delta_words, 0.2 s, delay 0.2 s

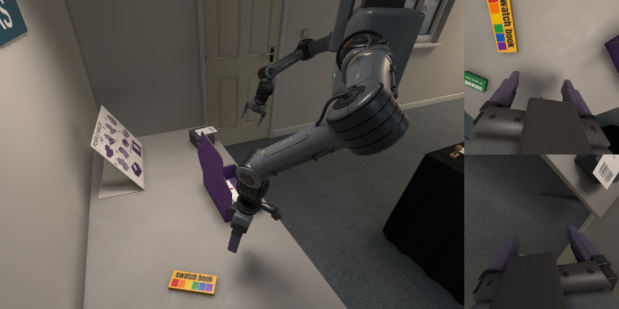R 117 618 1310, -32 94 12, -88 -34 32, 94. L 29 648 510, -19 98 -8, 36 14 92, 82. Base. Camera 760, 1 55 84, 100 -2 0

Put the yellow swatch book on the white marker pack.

R right 0 L left 81 down 22 near 51 tipaway 7 ccw 9 tipleft 5 B500500500
